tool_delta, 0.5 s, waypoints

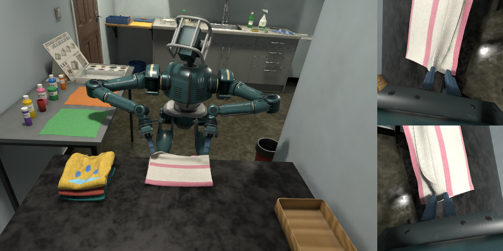R -119 757 976, 33 76 -56, 2 -60 -80, 18. L 147 757 1004, -13 79 -60, -2 61 80, 24. Base. Camera 1540, 4 52 85, 100 -8 0

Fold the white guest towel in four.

R508493477500500500504 L504508476500500500506
